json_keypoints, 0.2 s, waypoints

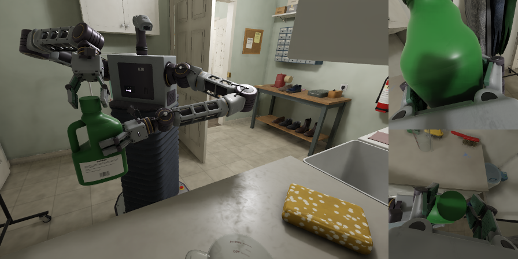R 584 132 1206, 54 34 -77, 54 -84 1, 72. L 568 141 1060, 70 -68 -19, -70 -72 1, 91. Camera 1041 597 1364, -89 -25 -39, -28 96 3
{"right": {"points": [518.8, 91.2, 1298.4, 558.8, 170.6, 1205.6, 608.4, 93.4, 1206.3]}, "left": {"points": [483.0, 222.6, 1082.8, 528.8, 100.5, 1060.5, 606.4, 180.5, 1059.9]}}

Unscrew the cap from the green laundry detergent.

{"right": {"points": [506.6, 76.7, 1283.1, 556.2, 169.0, 1208.7, 610.3, 94.9, 1209.4]}, "left": {"points": [482.8, 222.4, 1085.1, 532.0, 103.6, 1064.0, 602.8, 176.6, 1063.5]}}
